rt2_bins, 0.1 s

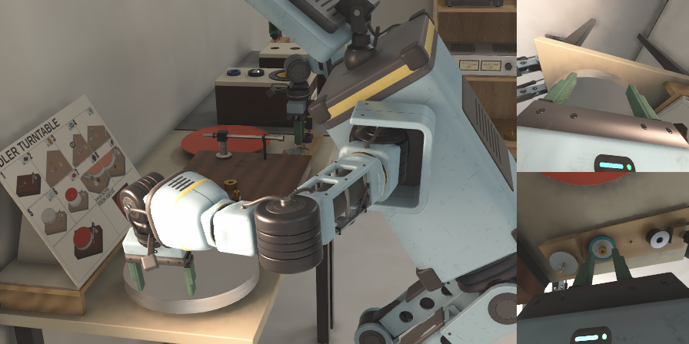R 373 -516 62, -1 0 -100, 0 -100 0, 33. L 457 390 100, 1 -22 -98, 100 2 1, 90. Base. Camera -40 1573 856, 23 -89 -39, -97 -23 -5

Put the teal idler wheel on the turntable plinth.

0 128 129 125 128 128 128 180 128 128 128 128 128 128 46 128 128 128
